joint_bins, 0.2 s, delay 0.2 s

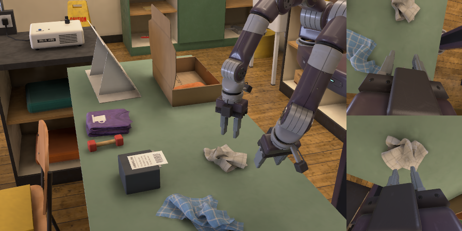R joints -29 50 27 64 0 39 -14, 483 45 104, 0 -1 -100, 69 -72 0, 34. L joints 28 47 23 76 34 55 -143, 469 293 146, 1 -51 -86, -100 0 -1, 50. Torso joints 811. Base. Camera 970 1190 815, -22 -86 -47, -97 25 -1

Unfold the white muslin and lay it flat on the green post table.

128 127 128 129 128 129 105 92 130 127 129 129 128 129 126 128 128 128 128 128
